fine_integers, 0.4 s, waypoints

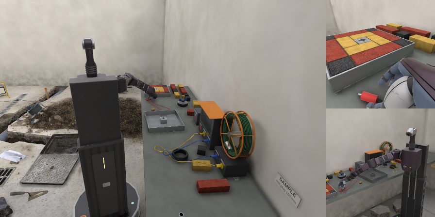R 551 -547 31, 61 21 -77, 32 -95 0, 21, tips 13 16 104, 12 63 105, 6 37 62, -8 34 55, -18 33 50. Base. Camera -1177 49 776, 83 -35 -43, -37 -93 4
55092,-54713,3059,-28114,-4641,-10252,2131,1262,1590,10414,1236,6299,10506,560,3664,6225,-819,3381,5535,-1774,3262,4991,0,0,0

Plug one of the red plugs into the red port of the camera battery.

55989,-54369,1098,-28113,-4628,-10271,1407,1267,2071,10417,1241,5631,10509,560,3663,6162,-822,3390,5498,-1718,3265,4933,6,10,6
